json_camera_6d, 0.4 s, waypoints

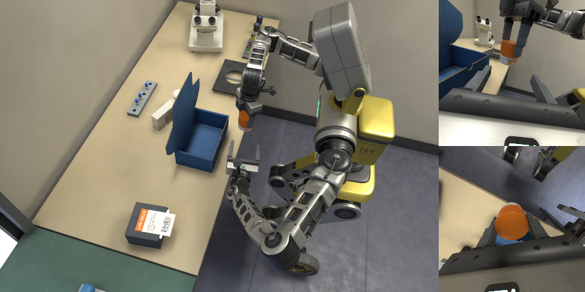R 102 -104 1294, -3 59 81, 43 74 -52, 59. L 95 0 1260, 15 -80 59, 99 14 -7, 84. Base. Camera 1112, 3 -59 -81
{"right": {"position": [0.102, -0.104, 1.294], "rotation": [0.903, -0.330, 0.275, 0.428, 0.738, -0.522], "gripper": 0.059}, "left": {"position": [0.095, 0.000, 1.260], "rotation": [0.030, -0.589, -0.808, 0.988, 0.143, -0.067], "gripper": 0.084}, "base": [0.000, 0.000, 0.000]}

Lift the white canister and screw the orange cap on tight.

{"right": {"position": [0.108, -0.074, 1.267], "rotation": [0.490, -0.696, 0.525, 0.871, 0.412, -0.267], "gripper": 0.047}, "left": {"position": [0.095, 0.001, 1.260], "rotation": [0.031, -0.589, -0.808, 0.988, 0.143, -0.066], "gripper": 0.084}, "base": [0.000, 0.000, 0.000]}
